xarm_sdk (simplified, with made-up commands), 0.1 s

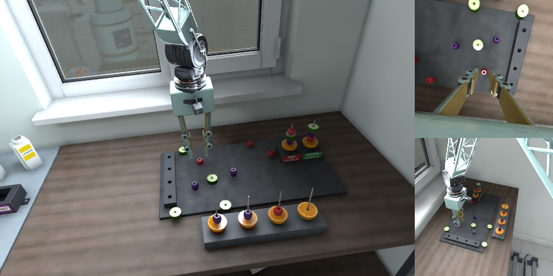R 813 -47 75, -1 -1 -100, -53 85 0, 37. Base. Camera 218 -412 659, 69 38 -61, 43 -90 -7
arm.set_servo_cartesian([812.7, -47.3, 75.0, -179.9, -0.5, -147.8])
arm.set_gripper_position(176)
base.move(0.0, 0.0, 0.0)

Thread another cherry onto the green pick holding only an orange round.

arm.set_servo_cartesian([811.9, -48.3, 75.2, -179.9, 0.1, -147.8])
